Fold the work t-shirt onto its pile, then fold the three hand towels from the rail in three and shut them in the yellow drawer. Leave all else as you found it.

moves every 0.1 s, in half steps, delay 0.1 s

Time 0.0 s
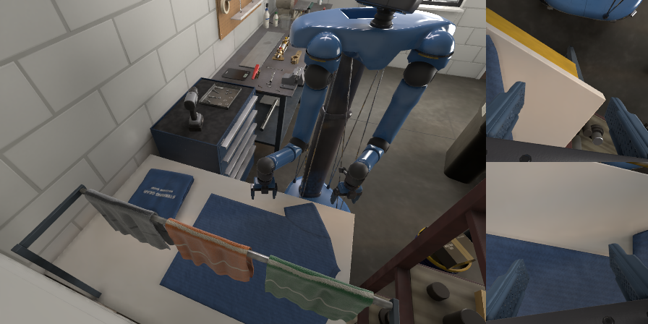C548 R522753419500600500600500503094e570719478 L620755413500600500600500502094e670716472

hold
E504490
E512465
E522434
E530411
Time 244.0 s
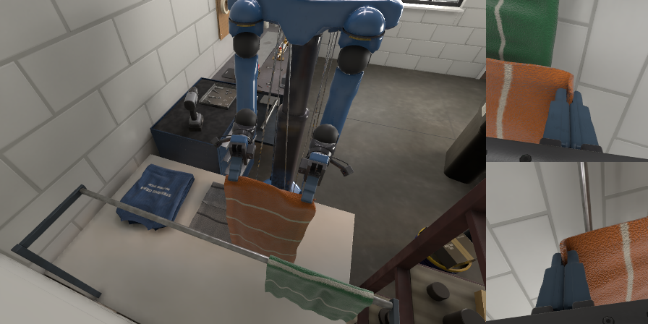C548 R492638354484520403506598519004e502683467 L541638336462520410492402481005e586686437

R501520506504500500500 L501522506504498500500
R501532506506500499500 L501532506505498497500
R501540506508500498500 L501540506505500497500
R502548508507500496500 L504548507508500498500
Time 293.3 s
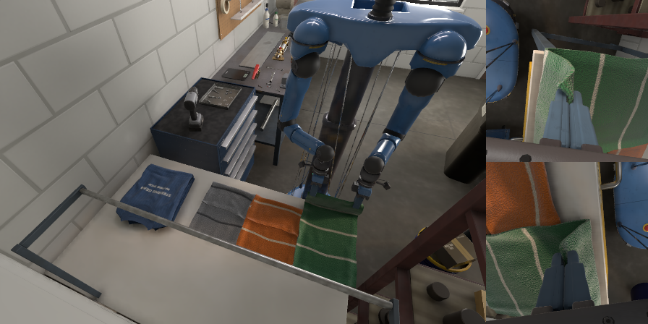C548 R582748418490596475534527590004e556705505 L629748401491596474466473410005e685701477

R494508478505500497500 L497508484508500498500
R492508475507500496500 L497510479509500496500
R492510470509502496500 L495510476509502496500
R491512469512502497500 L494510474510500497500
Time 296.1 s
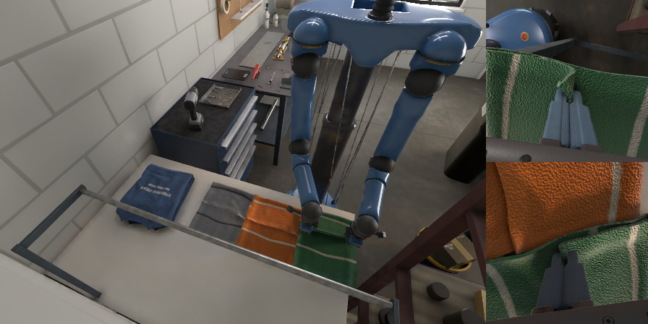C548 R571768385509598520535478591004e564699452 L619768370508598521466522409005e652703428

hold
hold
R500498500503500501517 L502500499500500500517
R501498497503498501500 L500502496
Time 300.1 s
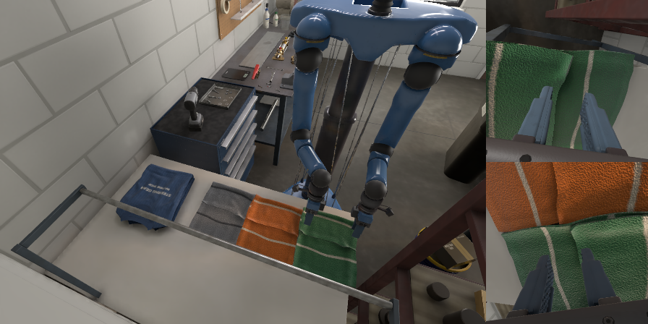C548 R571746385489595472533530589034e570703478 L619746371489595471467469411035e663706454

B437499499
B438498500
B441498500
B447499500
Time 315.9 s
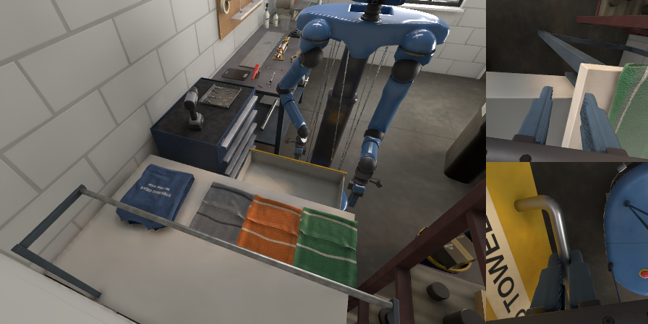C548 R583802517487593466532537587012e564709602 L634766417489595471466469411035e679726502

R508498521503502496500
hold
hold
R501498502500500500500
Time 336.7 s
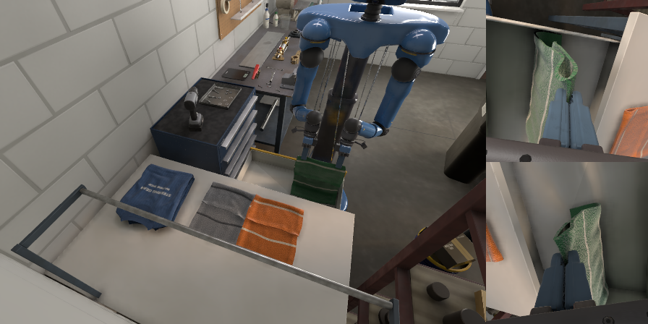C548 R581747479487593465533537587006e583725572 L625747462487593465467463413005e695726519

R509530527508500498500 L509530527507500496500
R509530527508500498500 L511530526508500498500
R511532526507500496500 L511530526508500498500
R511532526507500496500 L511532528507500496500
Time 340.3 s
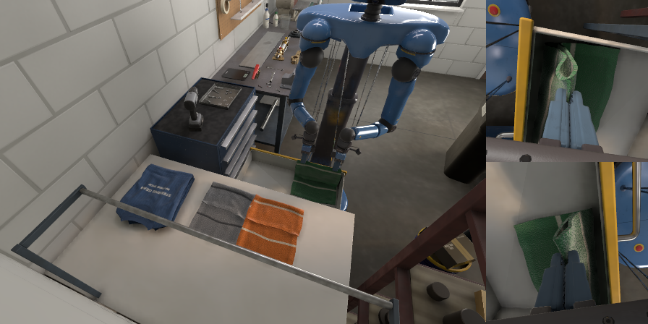C548 R587771493492598480534521591006e581721583 L630771477493598480465479409005e705724524

R496532482505500497500 L495530485505500497500
R495530480505500497500 L494528483505500497500
R493526477505500497500 L495528480505500497500
R493524477505500497500 L494526478505500497500
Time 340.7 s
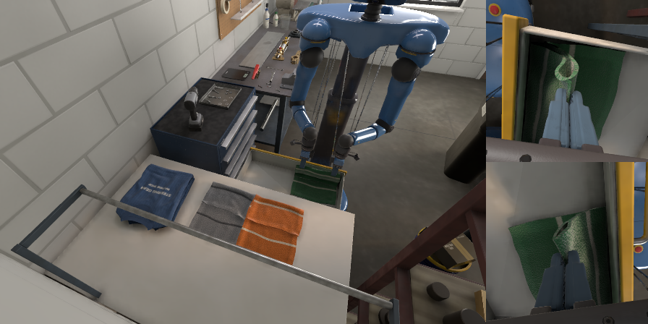C548 R585778489494599484535517592006e583723577 L629778473494599485465483408005e700725523

R492522475507500496500 L494522478508500498500
R492522475508500498500 L494522478508500498500
R494522474508500498500 L493522477507500496500
R493520472507500496500 L493522477507500496500
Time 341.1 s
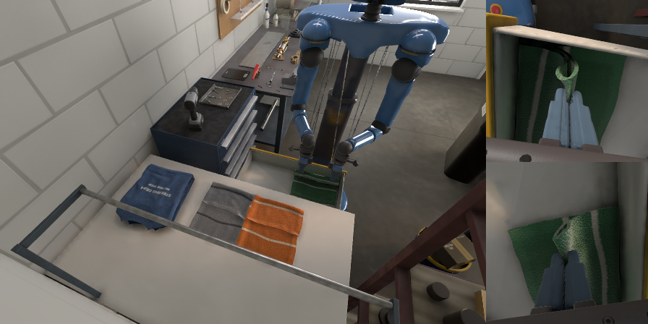C548 R584783484496599489535512593006e585725570 L628783468495599489465488407005e696726521

R491520473507500496500 L493520477509500496500
R492522475510500497500 L492520475509500496500
R492520475512500496500 L492522475510500497500
R491520473511500495500 L492522475512500496500
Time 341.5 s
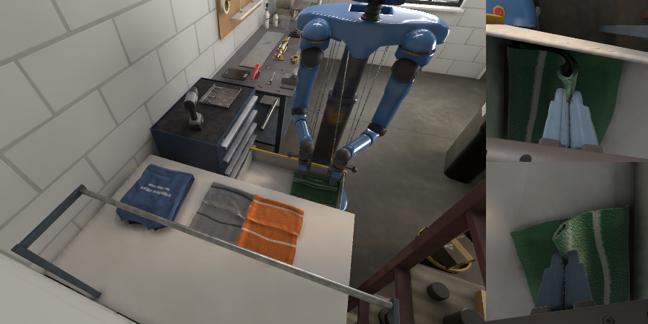C548 R582788478498600496535505594006e585726560 L626788463498600496465495407005e689727516

R491520473509500496500 L493520472511500495500
R494520474510500497500 L493518472511500495500
R494518474510500497500 L492518475510500497500
R491518473509500496500 L491518473510500497500
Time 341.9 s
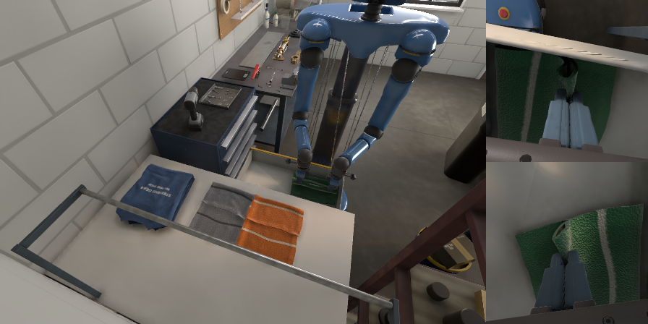C548 R581793472502600503535496594006e585727549 L625793457502600504465504407005e681727510

R491518473507500496500 L491518473507500496500
R491518473508500498500 L491518473507500496500
R491516473506500499500 L491516473505500497500
R493514477504500498500 L493514477504500498500
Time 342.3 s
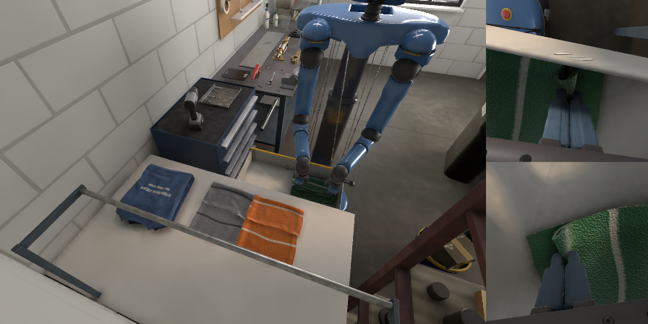C548 R578797465504599511535488593006e583725536 L622798450504599511465512407005e673725500

R496510482504500498500 L494510483504500498500
R496506487 L496506487
R496502493 L498504492
R499500498500500500500
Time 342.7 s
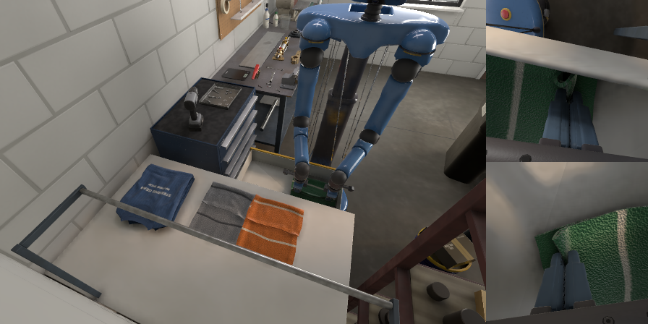C548 R577800461505599513535486593006e583724531 L621800446505599513465514407005e670724497

hold
hold
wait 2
R500502500
hold
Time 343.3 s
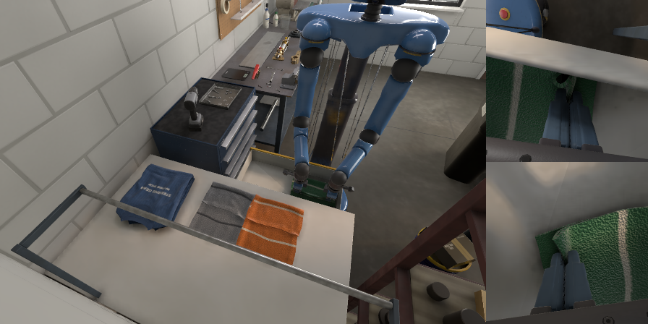C548 R577800461505599513535486593006e583724531 L621800446505599513465514407005e670724497

hold
hold
R499500498500500500520 L499498498502500499521
R497500495 L497500495
R499500494 L496500493
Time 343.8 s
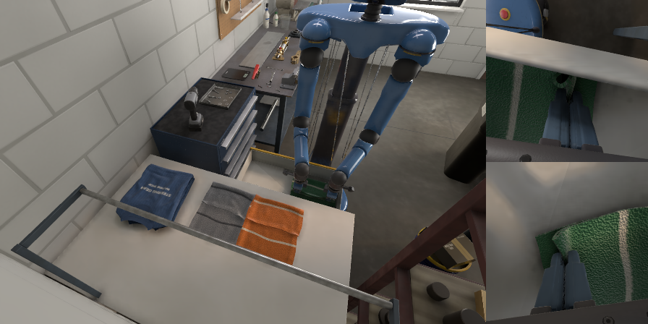C548 R577800461505599513535486593006e583724531 L621800446505599513465514407005e670724496

R499498494 L496500493
R497498490 L496498493
R495500489 L496498488498500501500
R493500486492500502500 L494500483493500504500
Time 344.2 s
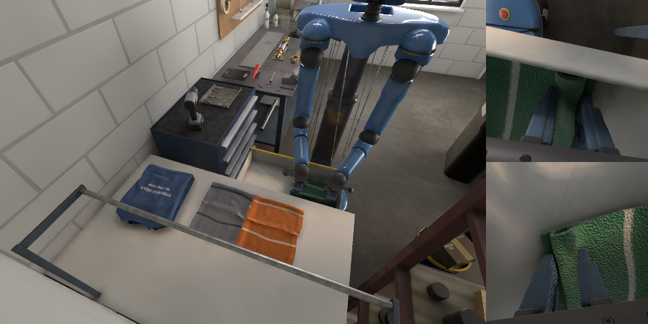C548 R577800459505599513535486593026e582724529 L620800445505599514465515407026e669723495

R493498481487500504500 L492500479487500504500
R492498479483500506500 L493498481483500506500
R493496481483500506500 L494496483483500506500
R494492483484500508500 L494492483483500506500
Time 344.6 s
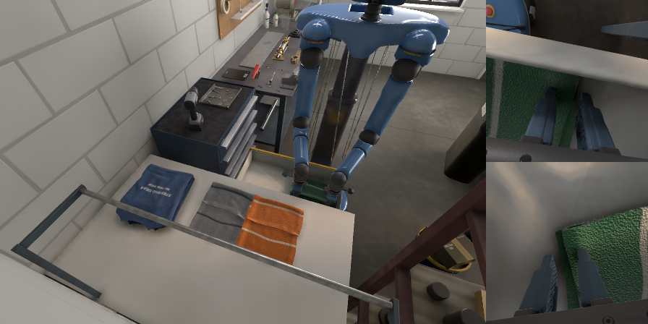C548 R575800455502600504535495594026e583724530 L619800441502600505465505407026e670723496

R494486483484500508500 L492486484484500508500
R496478488483500506500 L494478487482500509500
R496470493483500506503 L498470492483500506503
R498462496485500505500 L501462497485500505500
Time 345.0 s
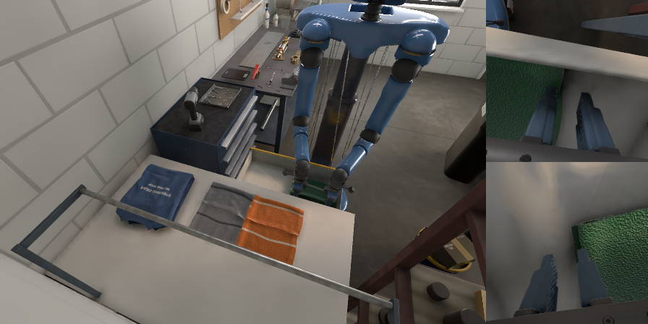C548 R574797452497600492535509593026e583725535 L617797437496600492465491407026e673725500

R499456498487500504505 L499456498488500504505
R499456498 L499456498492500502500
R499456498496500502503 L499456498496500502508
R498456496 L499456498498500501500
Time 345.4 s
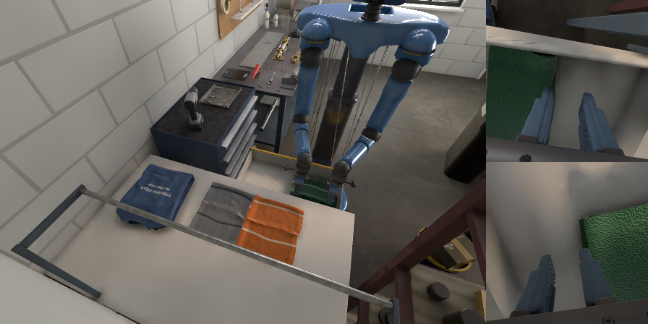C548 R573786451494598482534519592034e584726541 L617786437493598483465481408034e677726504

R499456498498500501503 L498456496498500501503
R500454500 L499456498
R500456500500500500504 L499454498500500500504
R500456500 L500454500
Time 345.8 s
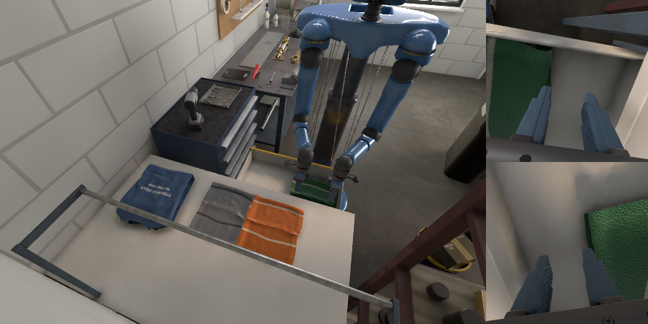C548 R573778451493598481534520592037e584726542 L617778436493598482465480408037e677726504

R499456498 L499456498
R499460498 L499460498498500501500
R500464500498500501504 L500466500498500501504
R500470500 L501472502
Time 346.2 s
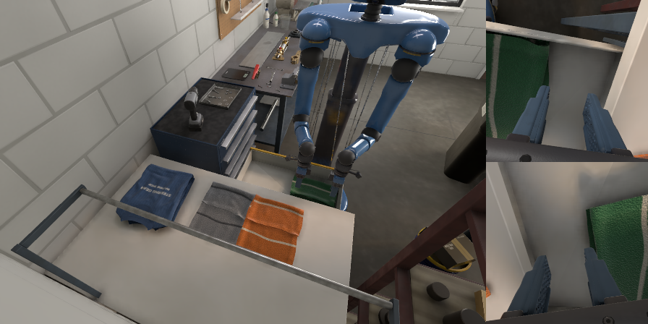C548 R573768451493598481534520592041e584726540 L617768436492598481465479408041e676726503

R501478502 L500478500
R500488500 L500488500
hold
hold
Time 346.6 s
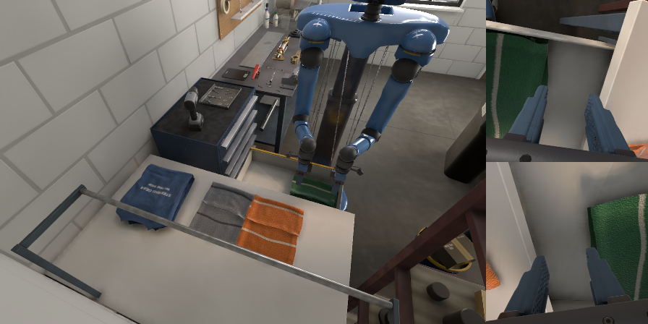C548 R573763451493598480534521592045e584726540 L617763436492598481465479408045e675725503

hold
hold
B500494498
B501484495
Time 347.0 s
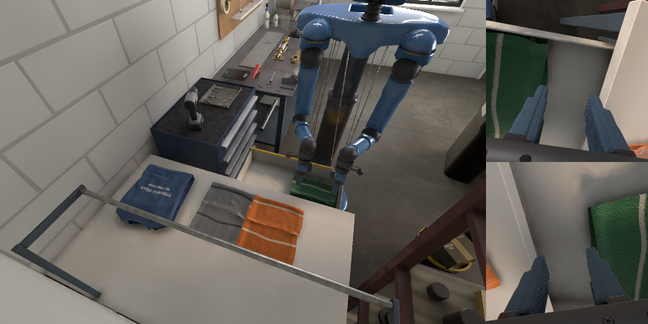C548 R573763451492598480534521592045e583726540 L616763436492598481465479409045e674725503

B501472492
B501462489
B502454487
B502448485
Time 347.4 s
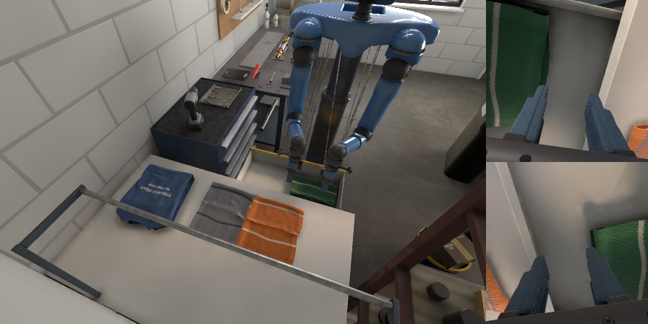C548 R555763458492598481537521590045e568726547 L598763442491598481462479410045e658725507

B502445484
B502444483
B502446484
B502449485
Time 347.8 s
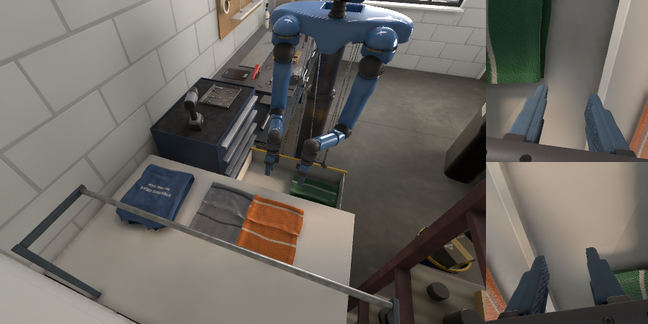C548 R526763471491598481542521588045e545726559 L569763452491598482458479412045e632725514

B502455486
B501462488
B501472491
B501483495
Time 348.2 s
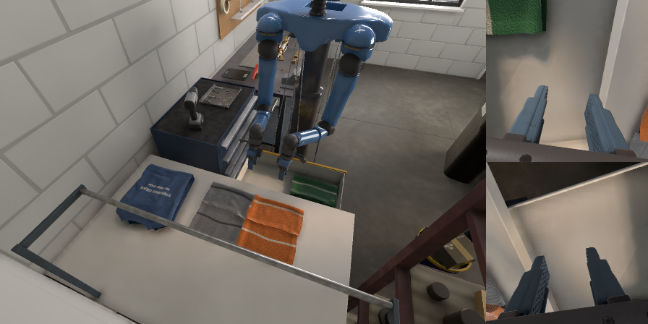C548 R506764481491598481545521587045e528726568 L548763461491598482455479413045e615725520

B501493498
hold
hold
hold
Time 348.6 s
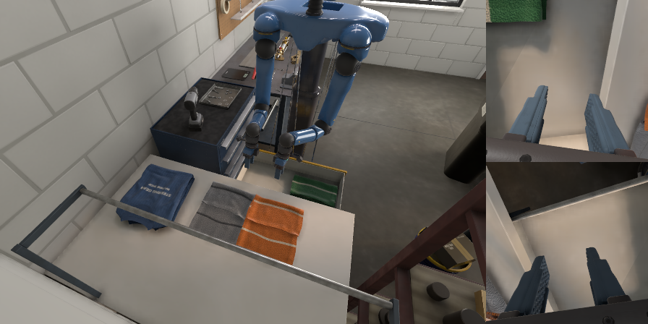C548 R506763482490598481545521587045e527726568 L547763461490598482454479413045e613725521

hold
hold
hold
hold
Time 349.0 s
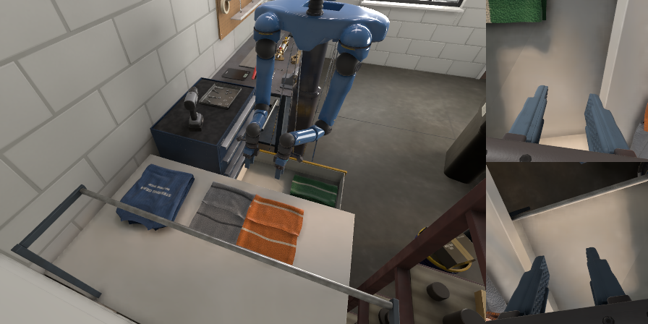C548 R505763482490598481545521587045e527726568 L547763462490598482454479413045e613725521

hold
hold
R504496488 L505496489
R508494476500498500500 L509494477500498500500
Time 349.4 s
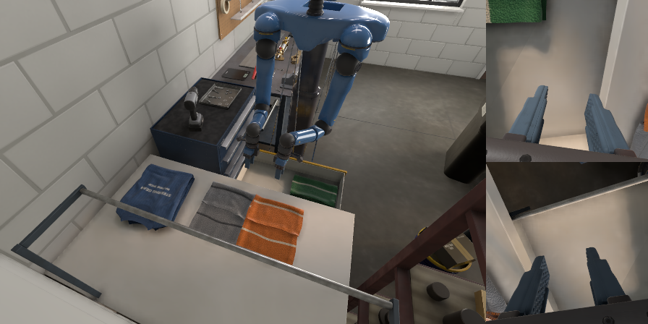C548 R506763481490598481545521587045e527726568 L547763461490598482454479413045e613725520

R514492462 L513492465500496500500
R517492453500498500503 L516492456500496500503
R519490445500496500500 L522492450500496500500
R521492438500494500500 L524492446500496500500
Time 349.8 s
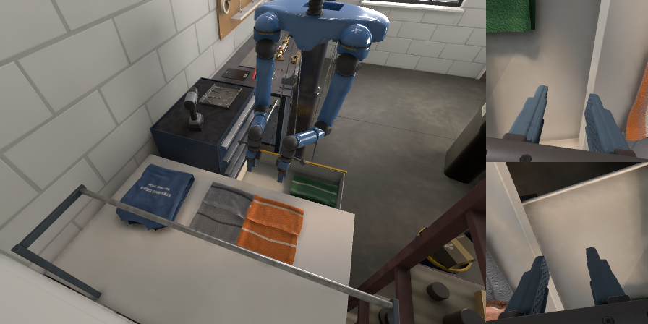C548 R508762473491598481544521587045e526725561 L550762453490598482457479412045e611725518

R521492438 L523492444499496498500
R521494438500496500500 L522496442499496498500
R521498438500496500500 L522498442500496500500
R523500437500496500500 L523500444500496500504
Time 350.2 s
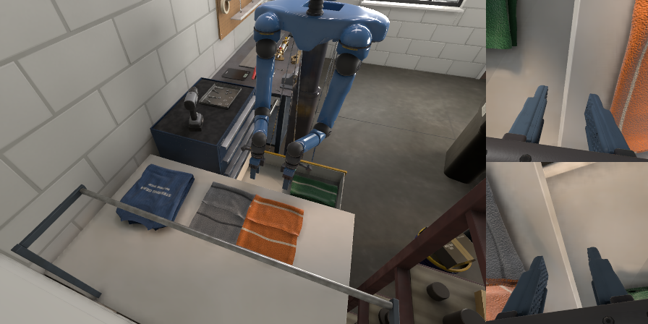C548 R513761459491598481541521589048e526721549 L555761440491598482459480411045e609723512

R523500437500496500500 L525500443498496501500
R521502438499496498500 L525502443498494501500
R521504438499496498500 L523506444
R520506439498496501500 L521508445499496498500
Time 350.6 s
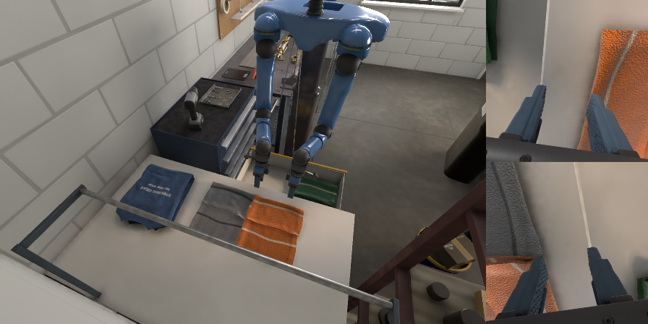C548 R519761443492598481538520590048e527713533 L561761426491598481463479410049e608721503

R520508444498496501500 L521508448499496498500
R518510450500496500503 L520508454500496500500
R514508460 L515508464
R510504472499498498500 L510506475500498500500
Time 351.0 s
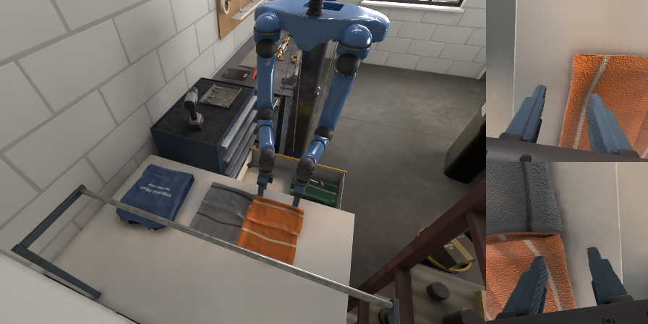C548 R522764431492598481535520591051e528706522 L565764416492598481465480409049e607718497

R506502487 L506502487
hold
L501498502
hold
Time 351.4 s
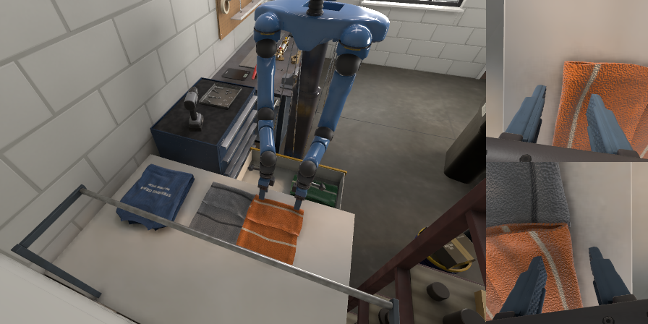C548 R523764430493598481535520591051e528704521 L566764414492598481465480408049e607718495

hold
hold
R499506498 L497508499
R499514498 L497514499
R498518497 L498520497
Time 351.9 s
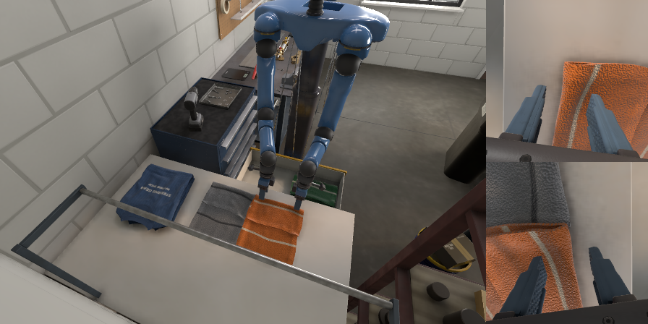C548 R523765430493598481535520591051e528704521 L566765414493598481465480408049e607718495

R498522497499498503500 L498522497
R499522498 L498520497
R501518497500500500500 L498518497497500499500
R499514498 L499514498
